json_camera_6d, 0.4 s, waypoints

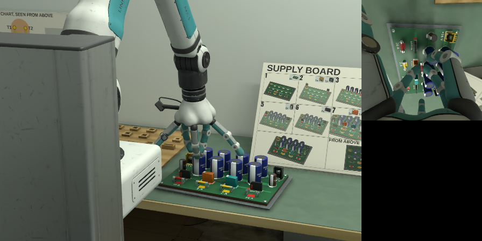R 43 80 1492, 6 92 40, 97 -14 17, 152, tips 0 -126 121, 29 -10 146, 6 7 148, -69 95 129, -10 -3 148. Base. Camera 607, -1 -96 -30
{"arm": {"position": [0.043, 0.080, 1.492], "rotation": [-0.216, -0.375, 0.901, 0.974, -0.141, 0.174], "gripper": 0.152, "thumb": [0.000, -0.126, 0.121], "index": [0.029, -0.010, 0.146], "middle": [0.006, 0.007, 0.148], "ring": [-0.069, 0.095, 0.129], "little": [-0.010, -0.003, 0.148]}, "base": [0.000, 0.000, 0.000]}

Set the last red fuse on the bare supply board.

{"arm": {"position": [0.148, 0.117, 1.405], "rotation": [-0.197, -0.419, 0.886, 0.976, -0.167, 0.138], "gripper": 0.138, "thumb": [0.000, -0.125, 0.122], "index": [0.029, -0.010, 0.146], "middle": [0.002, 0.003, 0.145], "ring": [-0.069, 0.094, 0.130], "little": [-0.006, 0.001, 0.146]}, "base": [0.000, 0.000, 0.000]}
